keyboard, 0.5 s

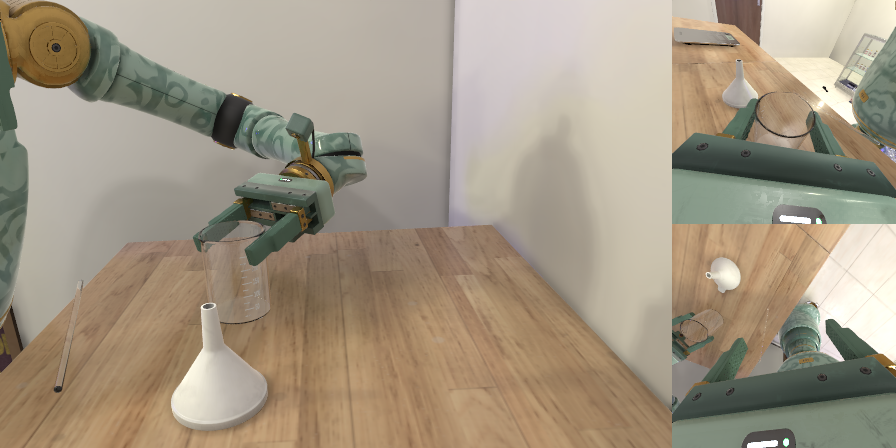R -285 37 342, 0 100 0, -69 0 -73, 110. L -122 199 526, -55 24 -80, -82 1 57, 68. Camera 281, -1 32 95, 100 4 0

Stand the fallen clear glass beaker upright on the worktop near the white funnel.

L> f1 x9
